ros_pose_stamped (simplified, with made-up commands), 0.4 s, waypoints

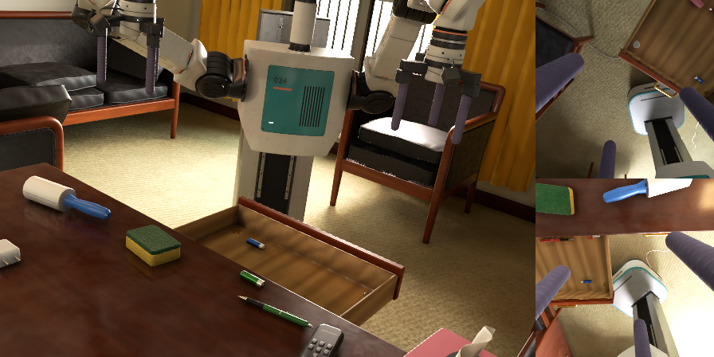R 543 -423 1066, 0 0 -100, 0 -100 0, 116. L 696 147 1064, 0 0 -100, 0 -100 0, 116. Camera 1723 -323 1333, -92 15 -36, 12 99 12
right_pose: {position: {x: 0.5432, y: -0.4229, z: 1.0661}, orientation: {x: -1.000, y: 0.000, z: 0.001, w: 0.000}}
right_gripper: {position: 0.1160}
left_pose: {position: {x: 0.6957, y: 0.1474, z: 1.0644}, orientation: {x: -1.000, y: 0.000, z: 0.001, w: 0.001}}
left_gripper: {position: 0.1160}

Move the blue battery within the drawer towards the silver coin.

right_pose: {position: {x: 0.5420, y: -0.4070, z: 1.0607}, orientation: {x: -1.000, y: -0.013, z: 0.001, w: 0.001}}
right_gripper: {position: 0.1060}
left_pose: {position: {x: 0.6954, y: 0.1475, z: 1.0646}, orientation: {x: -1.000, y: 0.000, z: 0.001, w: 0.001}}
